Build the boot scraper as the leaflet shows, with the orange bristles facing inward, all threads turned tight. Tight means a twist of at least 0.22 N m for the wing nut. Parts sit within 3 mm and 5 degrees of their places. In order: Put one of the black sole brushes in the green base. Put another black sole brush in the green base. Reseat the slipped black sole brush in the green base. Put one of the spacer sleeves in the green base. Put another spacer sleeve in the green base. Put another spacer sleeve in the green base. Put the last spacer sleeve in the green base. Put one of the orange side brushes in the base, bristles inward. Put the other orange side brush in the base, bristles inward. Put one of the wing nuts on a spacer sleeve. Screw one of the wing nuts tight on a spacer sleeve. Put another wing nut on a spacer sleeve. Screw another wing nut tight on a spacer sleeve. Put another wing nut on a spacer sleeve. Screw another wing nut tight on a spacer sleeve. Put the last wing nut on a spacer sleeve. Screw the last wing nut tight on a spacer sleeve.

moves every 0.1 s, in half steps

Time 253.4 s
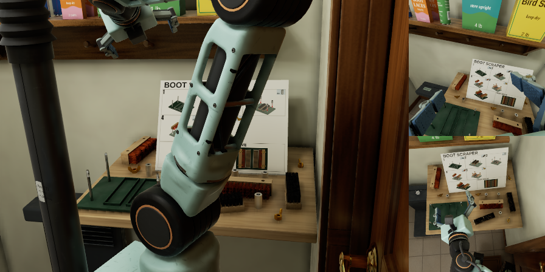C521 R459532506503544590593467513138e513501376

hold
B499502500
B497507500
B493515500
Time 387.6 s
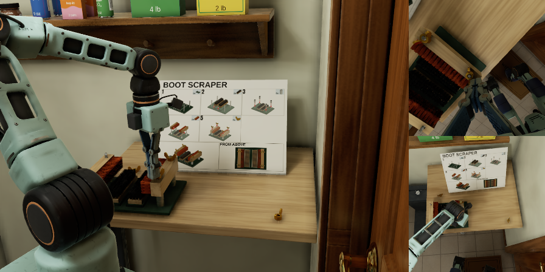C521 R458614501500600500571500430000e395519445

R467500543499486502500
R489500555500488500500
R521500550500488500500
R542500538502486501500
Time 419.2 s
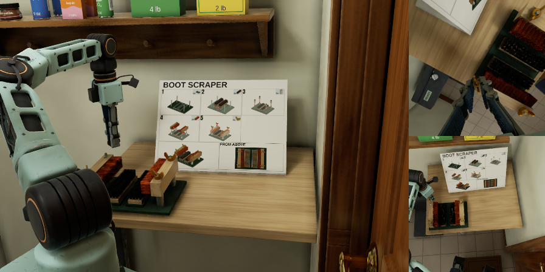C521 R421610550500600502560502420016e391545466

R458488443498460499500
R475508464498472499500
R489512483498484501500
hold
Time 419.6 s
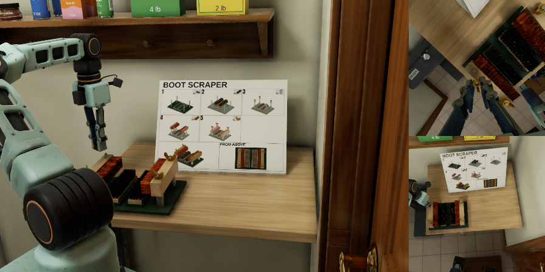C521 R414609541500600501576500436016e384540458

hold
hold
R511510516498500501500
R519518528
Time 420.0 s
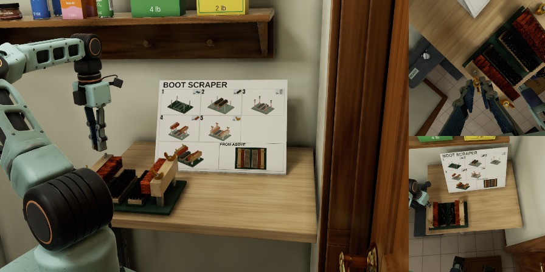C521 R415610542500600500577500436016e385541460

R515522523
R504520507
R500518500
R499518498500506500500
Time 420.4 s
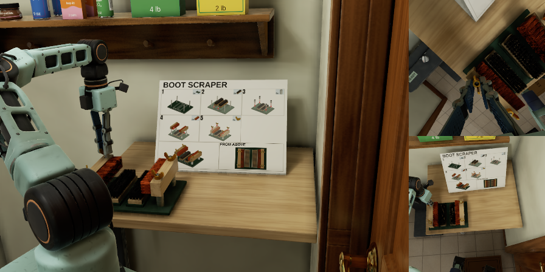C521 R417614545500600500577500436016e387544463

R500512500500532500500
R498506501500562500500
R498506501500572500500
R498506501500572500500
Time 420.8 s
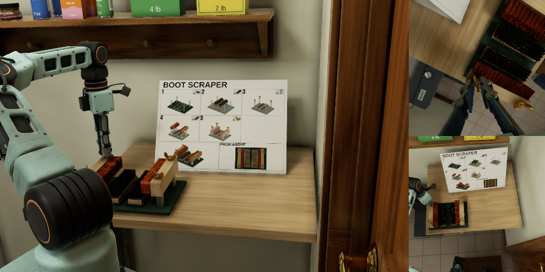C521 R417615545500600500553500415016e386546463

R498506501500560500500
R498504501500548500500
R498504501500528500500e494514502
hold
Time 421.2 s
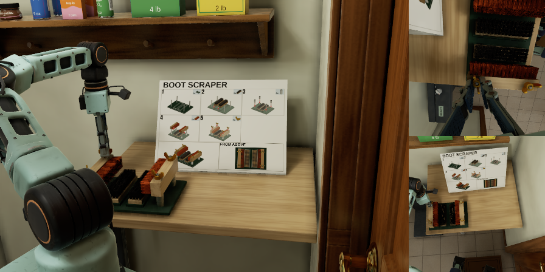C521 R417615545500600500515500401016e385548463

hold
hold
R500500500
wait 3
R500500500500500500510
hold
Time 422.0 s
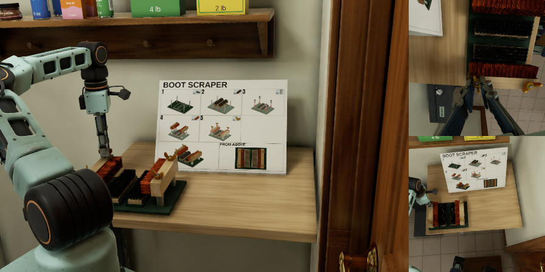C521 R417615545500600500514500401017e385548463

hold
hold
R500496500
R500488500
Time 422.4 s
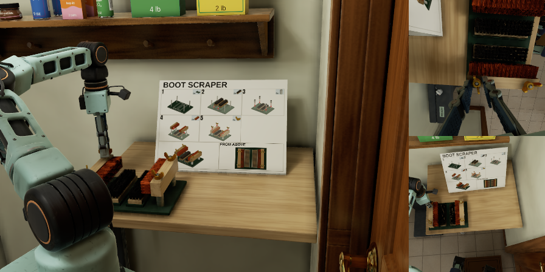C521 R417615545500600500514500401026e385548463

R500478500
R500474500
R503480495498500501474
R506494479
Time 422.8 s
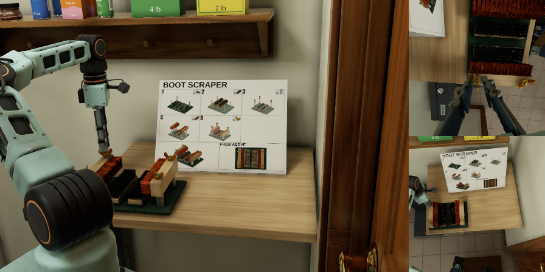C521 R417610544500600499514499401026e386546463

R507504469
R501508468
R494510479
R480514495
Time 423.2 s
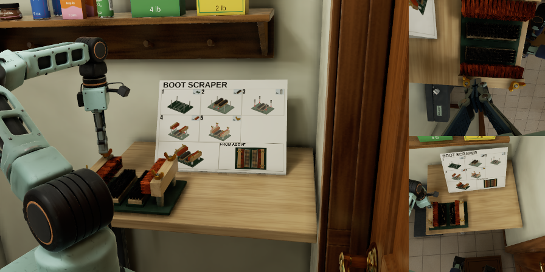C521 R418612538499600499514500401000e382545459

R468514512500496500500
R465508531500488500500
R476502547500480500500
R497502555500476500500
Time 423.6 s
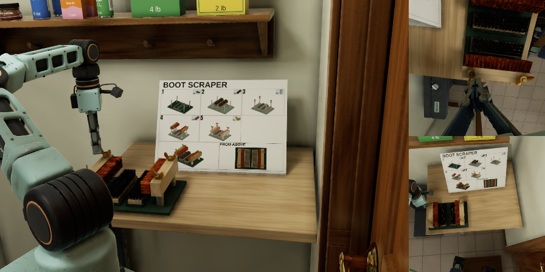C521 R411613544500600499522499402000e384547462

R523502550502476499500
R548500528502478501500
R557500504502478501500
R551500477501478502500
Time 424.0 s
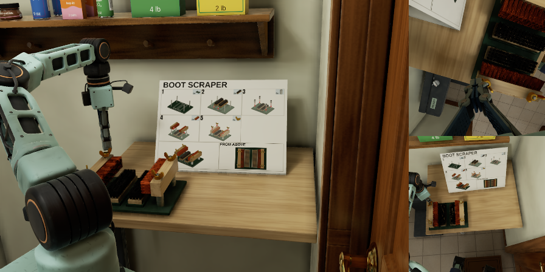C521 R419614550500600499539499408000e391548468

R529500456500476500500e478484475
R508500443499476498500
R481500449499476498500
R456500469499476498500
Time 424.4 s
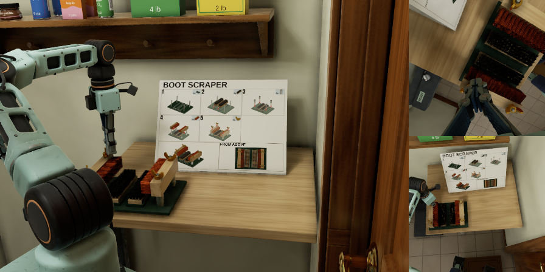C521 R422614541500600500554500416000e385544461

R443500490498476501500
R447500520498476501500
R467500543500476500500
R489502555500478500500
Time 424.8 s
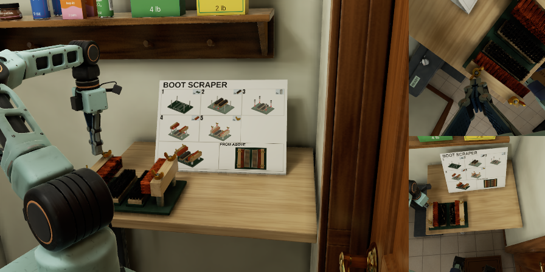C521 R411614543500600500569500427000e384544460

R519502549500478500500
R543502533501478502500
R555500511501476502500
R553500482502476501500
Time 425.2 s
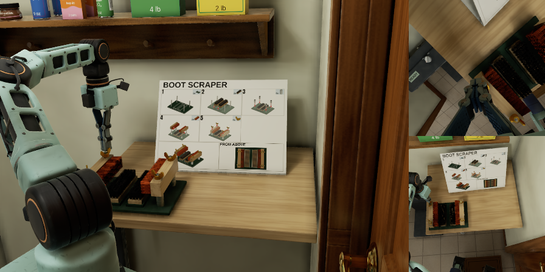C521 R418614550499600499580500441000e392546468

R538500460502478499500
R513500446500478500500e470480463
R483500449500476500500
R459500460498476499500
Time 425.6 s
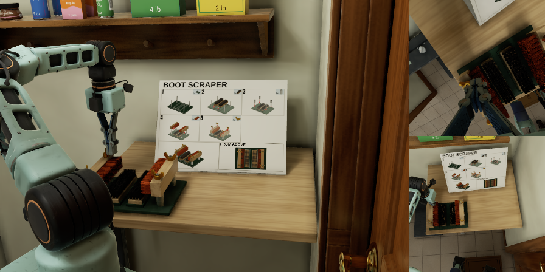C521 R422614541499600500589501455000e387541461

R447498484498476499500
R448502515498476499500
R457502538498478501500
R486502552500478500500
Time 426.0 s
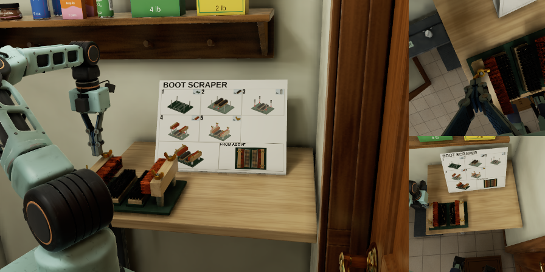C521 R412614543500600499596500472000e386542460

R513502550501476502500
R537500541502476501500
R551500516502478501500
R553500489502478501500
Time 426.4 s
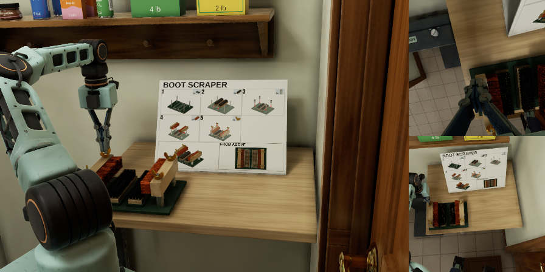C521 R417614551500600499599500490000e393543467

R544500466500478500500
R518500449500478500500
R492500444499478498500e467476458
R464500456499476498500e465486460
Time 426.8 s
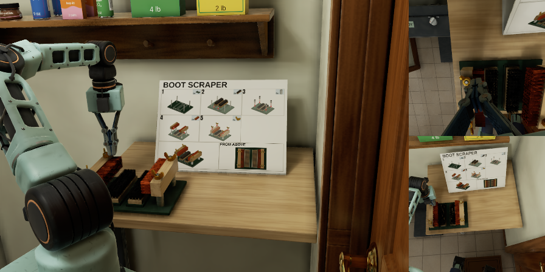C521 R422614541499600500600501506000e390537460

R448500480498476499500e476494474
R443500506498476501500e488506495
R455500532500476500500
R479502550500478500500
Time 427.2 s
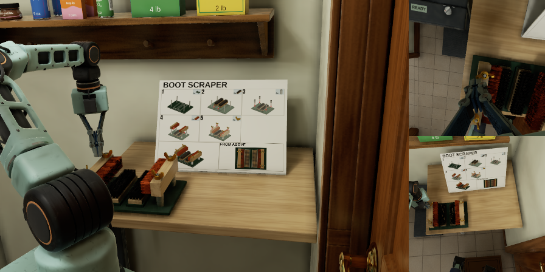C521 R412614542500600500597500525000e387538458

R504502555501478502500
R534502544500478500500
R550500523500476500500
R557500496500476500500
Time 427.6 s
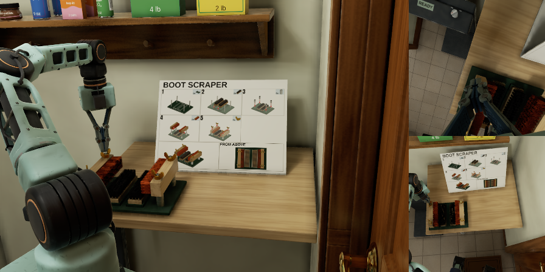C521 R417615551500600499591500541000e394542467

R545500470501478502500
R523500451502478501500
R508496448500480500500
R499484469
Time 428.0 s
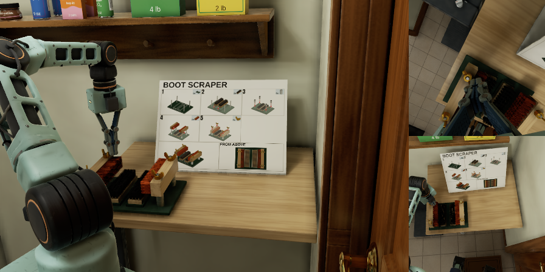C521 R423615544499600500584501554000e393535461

R489478499
R472486517499500498500
R463496523499500498540
R475496514500500500540
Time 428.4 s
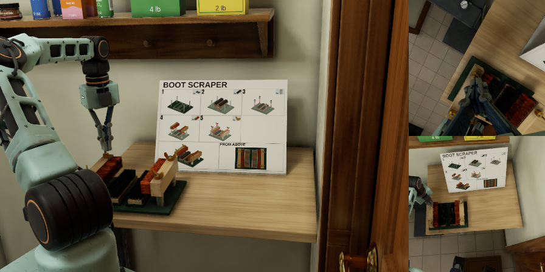C521 R418611544500600499582500557000e393535461

R495500504500500500540
R502514499500500500537
R501528502
R500528500
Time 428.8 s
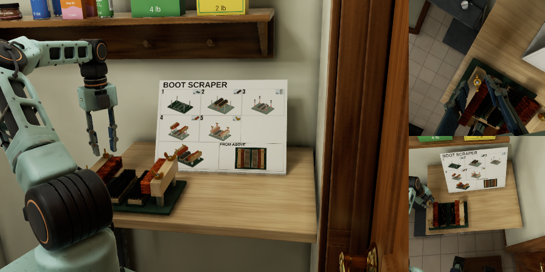C521 R417613545500600499582500557040e392536462

R499520498501500502464
R500510500
R501504502
hold
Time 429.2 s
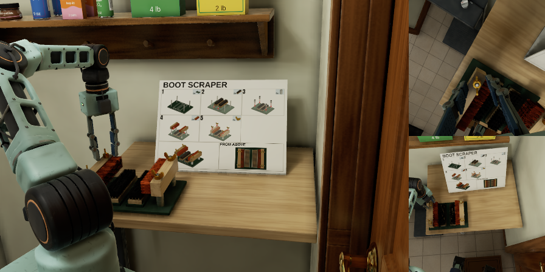C521 R417617545499600499582501557044e392537462

hold
hold
R498502499
hold
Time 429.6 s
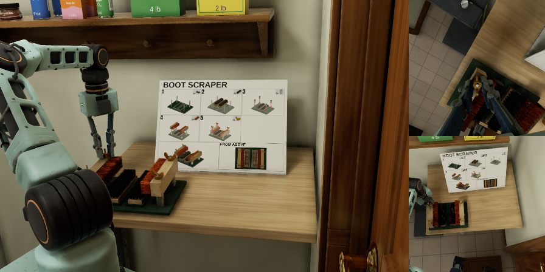C521 R417617545500600500582501557017e392537462

hold
R499500498500542500500e488516501
R499500498500586500500
R499500498499600498500
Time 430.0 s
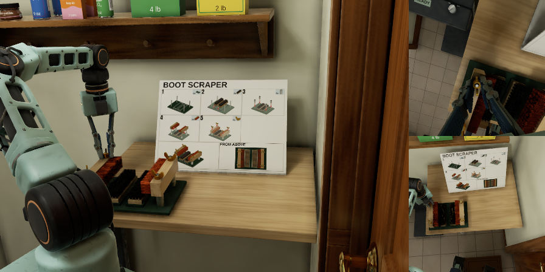C521 R417617545499600500596501528016e390540462

R498500499498602501500
R498500499498600501500
R498500499500602500500
R498500501499600498500
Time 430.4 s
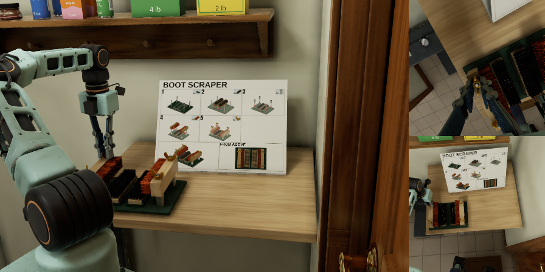C521 R417617545499600500589500454016e387544463

R498500501499598498500
R498498501500586500500e489522505
R498498501500572500500
R500498500500566500500
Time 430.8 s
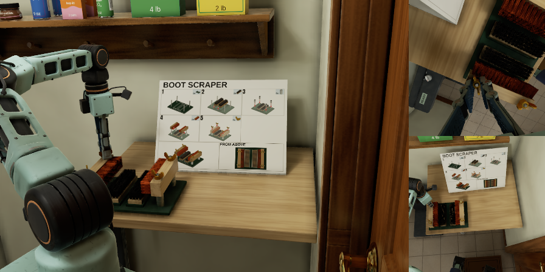C521 R417617545500600499542500409016e385548463

R500498500500564500500
R500498500500566500500
R500498500500564500500
R500500500500478500500
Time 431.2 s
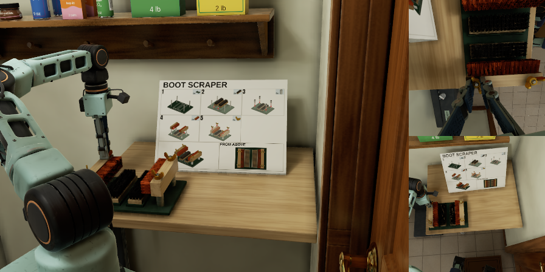C521 R417617545499600499502500400017e384550464

hold
hold
hold
hold
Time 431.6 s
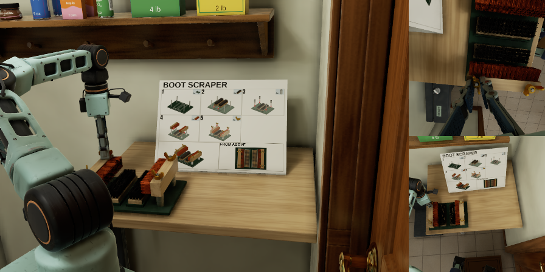C521 R417617545499600499518500402016e385549464

R502500499500500500530
hold
hold
hold
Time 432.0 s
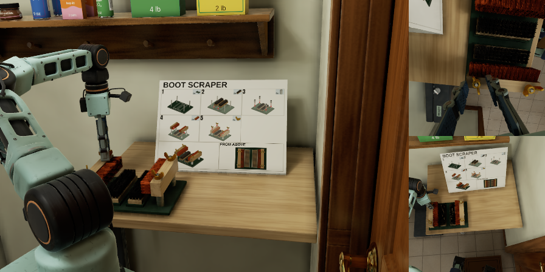C521 R417617545499600500518500402046e385548463

hold
hold
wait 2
R499468496503486497504
R500436492507468494515
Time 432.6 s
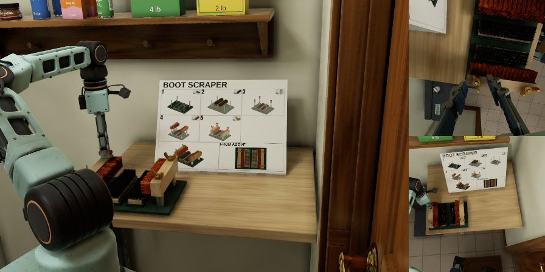C521 R417615544500600500522500403046e385547462

R502428485510444491500e484462461
R505438482513424488519
R505442480514416485500
R504442478516416485516
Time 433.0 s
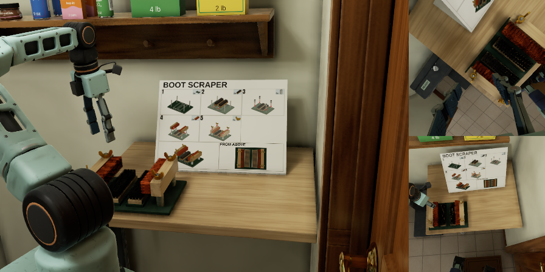C521 R418600541506599512569505427073e381537451

R505448480517416487500
R503454480515416487511
R503464482515418487500e514444442
R500478487514426490500
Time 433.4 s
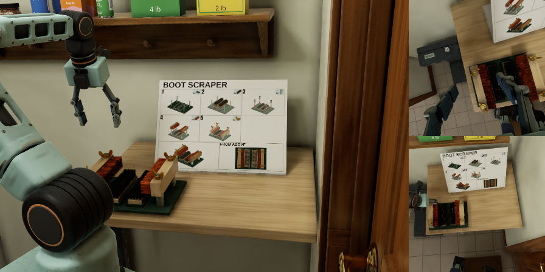C521 R418589536502596528598503482089e382523437

R500496492512442492500
R501508496510462497500
R498508499504480499500
R500502500500494500500
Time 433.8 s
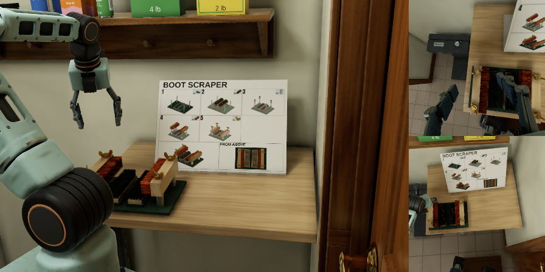C521 R418589535495594534599500514089e386517431

hold
hold
R500512506495524504494
R500524513490550507484
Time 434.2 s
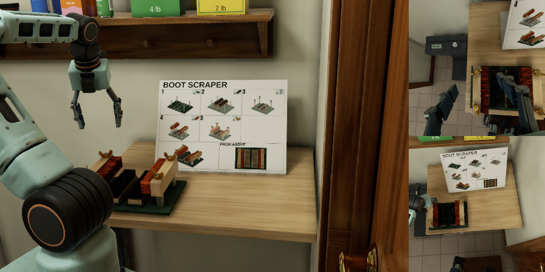C521 R419590536496594533600501508089e385518433

R497532518486568510500
R499534517484578511480
R499536517483580511500
R497536520483580513488
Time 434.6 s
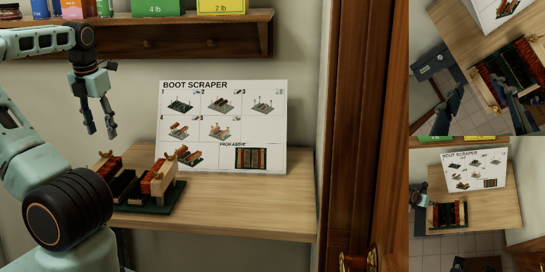C521 R418599540504598519584506447062e380531444

R497536520483582513500
R499534517485578513489
R498532515486574510500
R498532515486568510495e521542550
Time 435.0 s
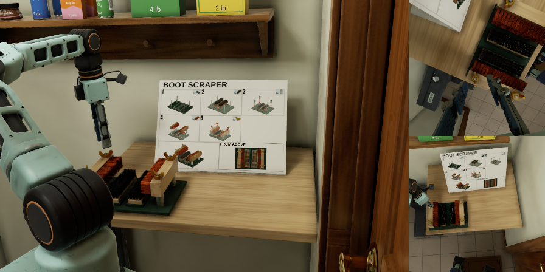C521 R418606543503600504540503409045e383541457

R497534511490548509500
R500536506495528506500
R499536502499514502500
R501534502500504500464
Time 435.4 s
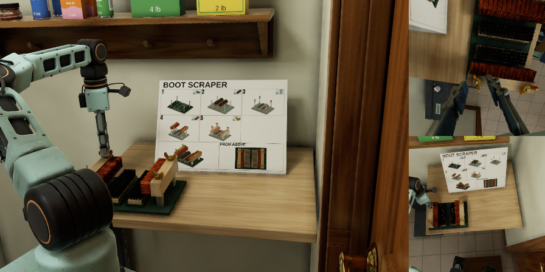C521 R417615545500600500522500402042e385547463

R500522500
hold
hold
hold
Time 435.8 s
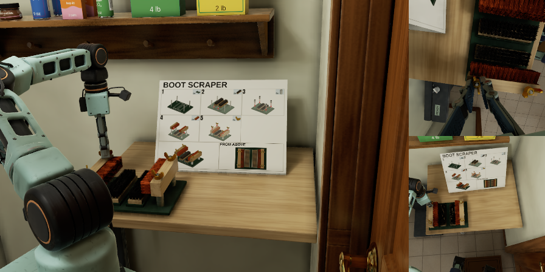C521 R417616545500600500522500402016e385548463

hold
hold
hold
R500498500500510500500
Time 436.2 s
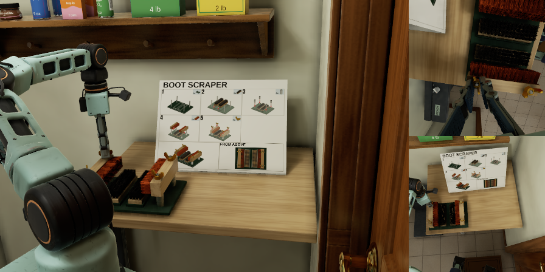C521 R417616545500600500521500402016e385548463

R500498500500520500500
R501498502500524500500
R500498500500524500500
R500500500500492500500
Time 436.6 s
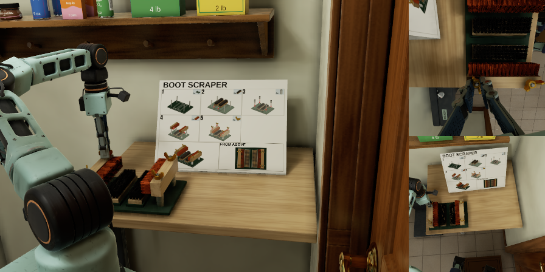C521 R417616545500600500509500400016e385549463

hold
hold
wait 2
R500500500500500500530
hold
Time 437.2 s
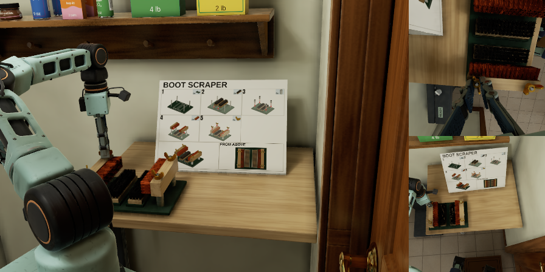C521 R417616545500600500516500401016e385548463

hold
hold
hold
hold
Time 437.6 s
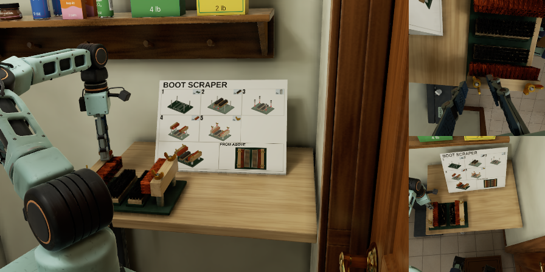C521 R417616545500600500516500401046e385548463

hold
hold
R501470498502490499503
R500442494505476496512
R502436487508456493500
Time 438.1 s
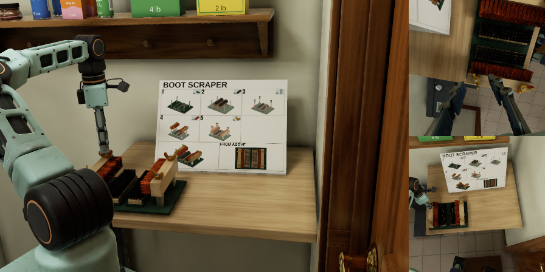C521 R417608544502600503529502404058e385545461

R503446482511436488514
R503450482513428486500
R503450482513426486513e484458444
R503452482513426488500e490456445
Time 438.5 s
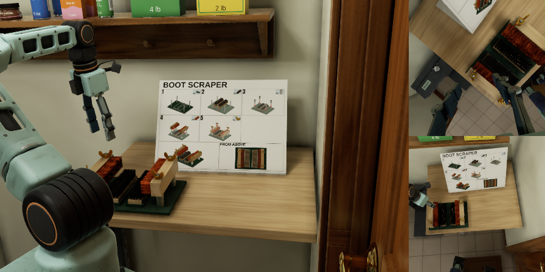C521 R418597540507599515575505434077e381535450

R503454482513426488511
R503460482513426488500
R502464485511426488507
R502474487512432490500
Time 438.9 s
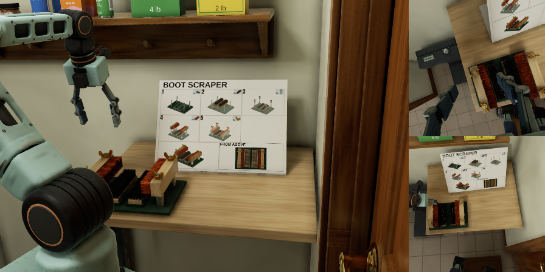C521 R419588536502596528599502484090e382523437

R502488491510442493500
R498502494509456495500
R499510498508468498500
R500508500504484499500
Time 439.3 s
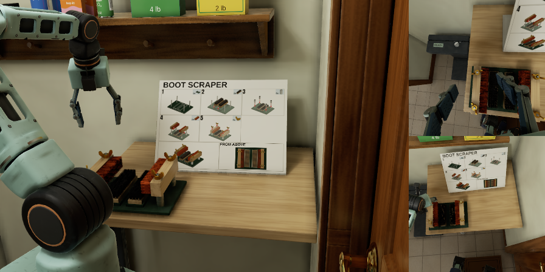C521 R419589535495594534599500515090e388515431

R500502500500496500500
hold
R500500500
hold
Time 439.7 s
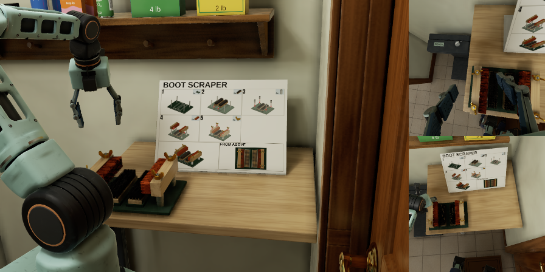C521 R419589535495594534599500515090e388515431

hold
hold
hold
hold
